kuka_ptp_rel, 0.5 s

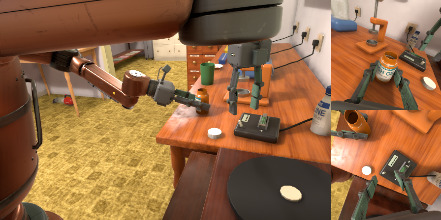R joints 79 70 -68 91 92 -86 -27, 677 -389 98, 1 -1 -100, 91 -42 1, 62. L joints 73 24 -89 82 -14 -31 -83, 718 -207 38, 67 -64 -37, -69 -72 0, 46. Torso joints 291. Camera 133 -654 372, 60 67 -44, 72 -69 -7

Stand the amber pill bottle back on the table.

R: PTP_REL {A1 -3.25, A2 2.81, A3 0.15, A4 12.92, A5 -2.03, A6 2.92, A7 -37.68}
R: GRIP(62.4)
L: PTP_REL {A1 0.06, A2 -0.13, A3 -0.03, A4 -0.15, A5 0.07, A6 0.00, A7 0.00}
L: GRIP(36.0)
